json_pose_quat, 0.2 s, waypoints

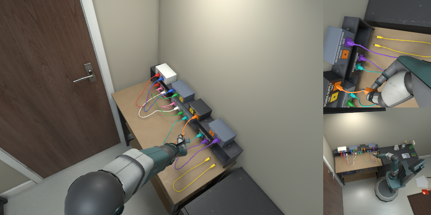R 306 -477 226, 74 -62 -25, -47 -22 -85, 0, tips 16 36 124, 16 57 125, 7 45 63. Base. Camera -18 -142 977, 54 -35 -76, -52 -86 3
{"arm": {"position": [0.306, -0.477, 0.226], "rotation": [0.117, -0.498, 0.615, -0.600], "gripper": 0.000, "thumb": [0.016, 0.036, 0.124], "index": [0.016, 0.057, 0.125], "middle": [0.007, 0.045, 0.063]}, "base": [0.000, 0.000, 0.000]}

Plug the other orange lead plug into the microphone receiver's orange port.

{"arm": {"position": [0.283, -0.521, 0.203], "rotation": [0.107, -0.432, 0.662, -0.603], "gripper": 0.001, "thumb": [0.018, 0.052, 0.119], "index": [0.019, 0.040, 0.118]}, "base": [0.000, 0.000, -0.001]}
